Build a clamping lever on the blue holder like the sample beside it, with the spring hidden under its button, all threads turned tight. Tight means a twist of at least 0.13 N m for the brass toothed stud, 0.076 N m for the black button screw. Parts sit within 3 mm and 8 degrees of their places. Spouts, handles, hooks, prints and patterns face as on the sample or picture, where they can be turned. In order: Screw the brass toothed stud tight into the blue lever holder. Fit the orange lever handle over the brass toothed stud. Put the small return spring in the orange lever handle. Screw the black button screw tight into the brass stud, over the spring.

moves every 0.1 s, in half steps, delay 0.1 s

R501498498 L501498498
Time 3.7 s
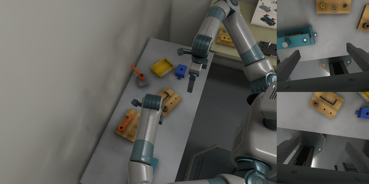C559 R549761425500600500538500592128e591709497 L495774365500600500538500592128e485718281

R490504493 L499498488
R470512483 L492498471
R441528467 L481498449
R409540451500498500500 L472500431
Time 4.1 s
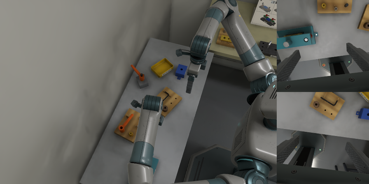C559 R546763424500600500538500592128e590709496 L495774363500600500538500592128e485718280

R385552439500496500500e391520444 L468500416
R368558431501494502500e383522431 L466500410
R363562429501492502500 L470498417
R363564429501492502460 L474498429
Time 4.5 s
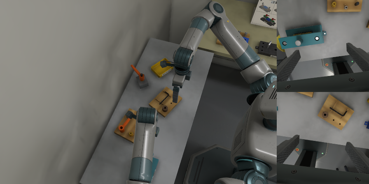C559 R527771415501600500536500593128e574712488 L489774350500600500538500592128e486721268

R361564429501492502460 L482498451
R362564431501492502460 L490498474
R360564432499492504460e399544402 L499498490
R362566431499492504460e410544401
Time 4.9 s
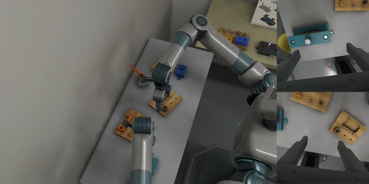C559 R504782403502600500532499595069e555718474 L486774342500600500538500592128e489724259

R362568431499492504489
R364572432501492504500
R371582435501492502500
R379592441
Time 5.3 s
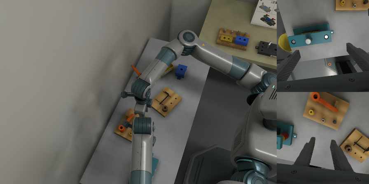C559 R482793392501600500527500596043e540726457 L486774341500600500538500592128e489724259

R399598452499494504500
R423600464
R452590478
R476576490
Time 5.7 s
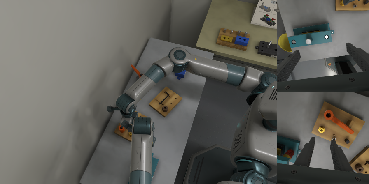C559 R465809384501600500525500597043e530737441 L486774341500600500538500592128e489724259

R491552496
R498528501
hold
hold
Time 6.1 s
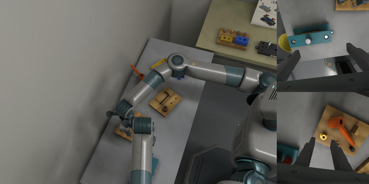C559 R463818383500600500524500597043e529744438 L486774341500600500538500592128e489724259

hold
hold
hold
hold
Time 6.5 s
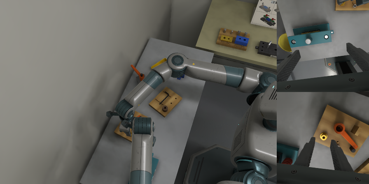C559 R463818383500600500524500597043e529744438 L486774341500600500538500592128e489724259

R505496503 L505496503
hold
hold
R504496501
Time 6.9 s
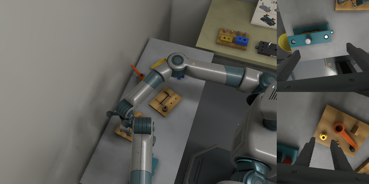C559 R463818383500600500524500597043e529744438 L486774341500600500538500592128e489724259

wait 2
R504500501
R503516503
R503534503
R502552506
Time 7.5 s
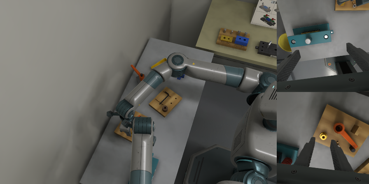C559 R463819383500600500524500597043e529744438 L486774341500600500538500592128e489724259

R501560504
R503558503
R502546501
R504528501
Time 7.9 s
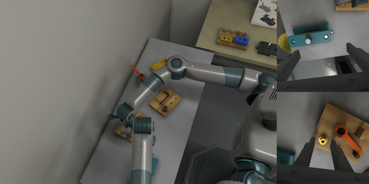C559 R463829384500600500524500597043e528749438 L486774342500600500538500592128e489724259

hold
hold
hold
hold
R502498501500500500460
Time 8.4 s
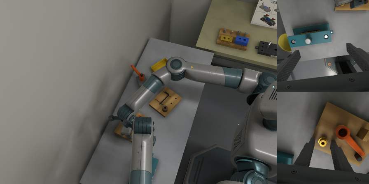C559 R463832383500600500524500597043e528752438 L486774341500600500538500592128e489724259

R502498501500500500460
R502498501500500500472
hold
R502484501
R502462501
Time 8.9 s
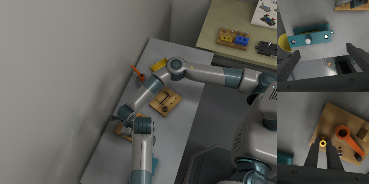C559 R463832383500600500524500597018e528752438 L486774341500600500538500592128e489724259

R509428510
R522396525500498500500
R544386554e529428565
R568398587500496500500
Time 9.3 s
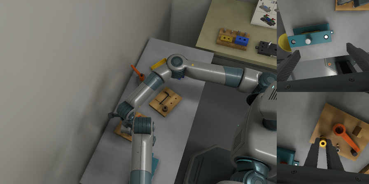C559 R464823385500600500524500597018e529746440 L486774341500600500538500592128e489724259

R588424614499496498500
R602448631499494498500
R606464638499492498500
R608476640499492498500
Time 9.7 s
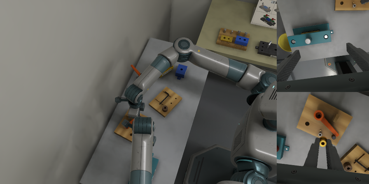C559 R476809401499600500522500598018e539736459 L486774342500600500538500592128e489724259

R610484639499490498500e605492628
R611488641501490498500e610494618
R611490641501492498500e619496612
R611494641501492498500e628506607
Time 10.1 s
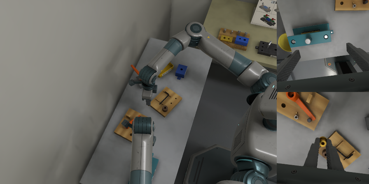C559 R493805423499600500517500599018e556734482 L486774342500600500538500592128e489724259

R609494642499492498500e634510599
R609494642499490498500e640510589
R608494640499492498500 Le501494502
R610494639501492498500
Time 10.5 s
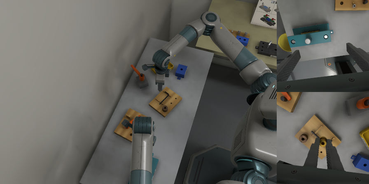C559 R510804446499600500512500599018e578735499 L486774342500600500538500592128e489724259

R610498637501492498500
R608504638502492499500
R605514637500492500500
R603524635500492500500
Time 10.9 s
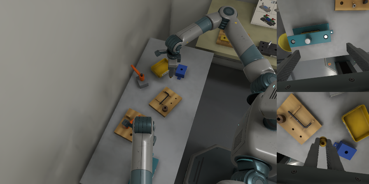C559 R528804469500600500507500600018e603738510 L486774342500600500538500592128e489723259

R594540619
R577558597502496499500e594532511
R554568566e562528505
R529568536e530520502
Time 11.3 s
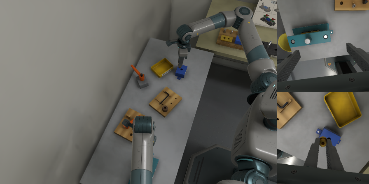C559 R543810490500600499504501600018e625744514 L486774342500600500538500592128e489723259

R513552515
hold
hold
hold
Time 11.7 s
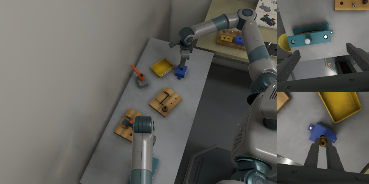C559 R547820495500600500503500600018e630747514 L486774342500600500538500592128e489723259

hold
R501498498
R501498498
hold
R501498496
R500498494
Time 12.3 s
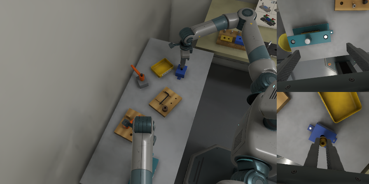C559 R547820495500600500503500600018e630747514 L486774342500600500538500592128e489723259

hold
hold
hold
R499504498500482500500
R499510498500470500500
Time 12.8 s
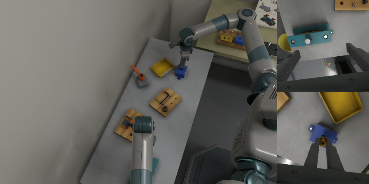C559 R547821494500600500503500600018e630747514 L486774342500600500538500592128e489723259

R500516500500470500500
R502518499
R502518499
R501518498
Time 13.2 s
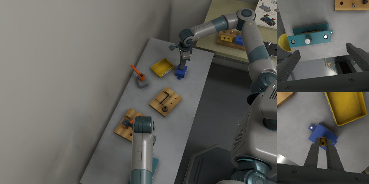C559 R547823494500600500489500599018e629748514 L486774342500600500538500592128e489723259

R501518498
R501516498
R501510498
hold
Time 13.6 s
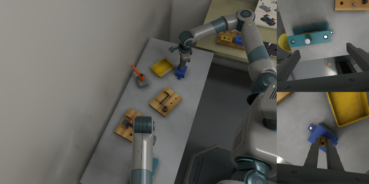C559 R547826494500600500488500599018e629749514 L486774342500600500538500592128e489723259

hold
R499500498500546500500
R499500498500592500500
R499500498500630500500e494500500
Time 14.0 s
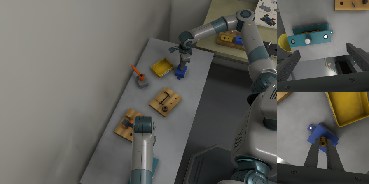C559 R547827494500600500493500600018e629749514 L486774342500600500538500592128e489723259

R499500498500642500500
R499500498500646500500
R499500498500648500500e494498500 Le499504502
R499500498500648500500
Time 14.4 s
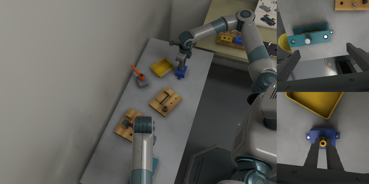C559 R547827494500600500563500578018e629750514 L486774342500600500538500592128e489723259

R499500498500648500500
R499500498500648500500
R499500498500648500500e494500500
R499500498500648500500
